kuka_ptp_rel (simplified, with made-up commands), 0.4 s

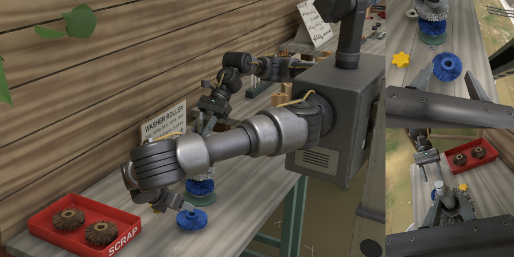R joints 76 19 -69 111 -59 -8 -92, 476 79 258, 6 77 -64, 100 -8 0, 34. L joints 91 67 -123 110 -28 30 -139, 410 283 108, -7 -76 -64, -100 9 0, 66. Torso joints 701. Camera -326 1299 914, 51 -76 -41, -83 -56 0

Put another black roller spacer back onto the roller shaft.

R: PTP_REL {A1 -0.18, A2 0.18, A3 0.13, A4 0.28, A5 0.22, A6 -0.07, A7 0.03}
R: GRIP(24.5)
L: PTP_REL {A1 -1.28, A2 -0.99, A3 0.22, A4 0.37, A5 1.21, A6 -1.42, A7 0.55}
